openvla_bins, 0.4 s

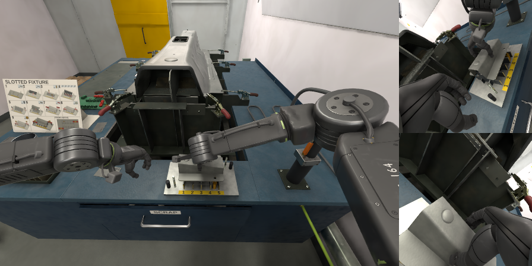R 2 112 583, 4 76 65, -1 -65 76, 48, tips 14 9 104, 20 70 106, 5 70 105, -8 36 47, -18 35 42. L -182 117 471, 0 76 65, -50 56 -66, 24, tips 12 -21 104, 20 -58 105, 5 -57 105, -8 -34 56, -18 -33 50. Base. Head 0 40. Camera 1331, 0 -76 -65

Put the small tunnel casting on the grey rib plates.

128 129 129 128 128 128 107 128 128 128 128 128 128 128 128 128 128 128 128 128 128 128 128 128 128 128 128 128 77 128 128 128 128 128 128 128 128 128 128 128 128 128 128 128 128 128 128 128 128
